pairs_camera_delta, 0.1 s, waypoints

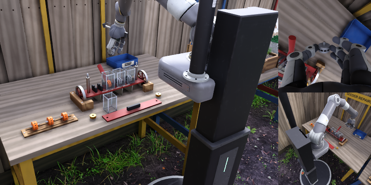R -168 -270 1612, -28 76 59, 37 -48 80, 34, tips 0 -31 176, 30 33 178, 0 26 178, -30 33 178. Base. Camera 719, 4 -88 -47

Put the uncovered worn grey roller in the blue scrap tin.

position x=+11 y=-9 z=+75 rotation rx=+1.7 ry=+7.8 rz=+7.2 grip=-14 thumb thumb_x=+0 thumb_y=+6 thumb_z=-1 index index_x=+0 index_y=+0 index_z=+0 middle middle_x=+0 middle_y=-12 middle_z=-4 ring ring_x=+0 ring_y=+0 ring_z=+0 | base forward=+0 left=+0 turn_left=+0.0
